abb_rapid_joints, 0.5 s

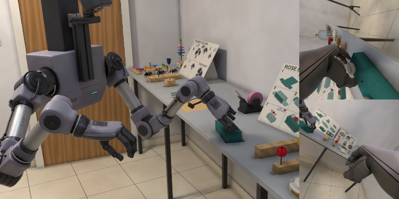R joints 30 45 117 74 -75 -9, 560 -308 990, 32 27 -91, 69 59 42, 19, tips 15 30 124, 22 64 125, 5 64 126, -12 64 122, -32 65 109. L joints 28 3 110 2 -90 -61, 601 328 868, 40 55 -73, -71 69 14, 61, tips 15 -11 124, 25 -91 125, 5 -83 125, -11 -40 66, -27 -38 59. Torso joints 290. Base. Camera 1181 -1003 1419, -58 77 -28, 81 59 -6
T_ROB_R: MoveAbsJ [30.0,44.5,117.2,73.7,-75.4,-8.9], vmax, fine, tool0;
T_ROB_R: g_MoveTo 19.0;
T_ROB_R: Set_thumb [14.6,29.9,124.1];
T_ROB_R: Set_index [22.0,64.1,125.3];
T_ROB_R: Set_middle [5.0,63.7,125.7];
T_ROB_R: Set_ring [-12.3,64.2,121.5];
T_ROB_R: Set_little [-31.9,65.5,109.4];
T_ROB_L: MoveAbsJ [28.2,3.1,109.7,1.6,-89.6,-61.4], vmax, fine, tool0;
T_ROB_L: g_MoveTo 60.9;
T_ROB_L: Set_thumb [15.1,-11.0,124.2];
T_ROB_L: Set_index [24.5,-90.9,124.6];
T_ROB_L: Set_middle [5.0,-82.8,125.3];
T_ROB_L: Set_ring [-11.3,-40.0,65.9];
T_ROB_L: Set_little [-27.0,-37.6,59.4];
Set_torso [290.4];
Set_base [0.0,0.0,0.0];

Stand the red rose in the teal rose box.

T_ROB_R: Set_thumb [14.7,30.1,124.4];
T_ROB_R: Set_index [22.0,64.6,125.4];
T_ROB_R: Set_middle [5.0,63.1,125.2];
T_ROB_R: Set_ring [-12.8,64.6,121.5];
T_ROB_L: MoveAbsJ [28.8,2.8,110.2,1.2,-90.8,-61.5], vmax, fine, tool0;
T_ROB_L: g_MoveTo 57.1;
T_ROB_L: Set_thumb [15.2,-11.1,124.2];
T_ROB_L: Set_index [23.7,-83.2,125.5];
T_ROB_L: Set_middle [5.0,-82.9,125.3];
T_ROB_L: Set_ring [-11.5,-40.2,65.3];
T_ROB_L: Set_little [-27.2,-37.5,59.3];
Set_base [0.1,0.0,0.0];
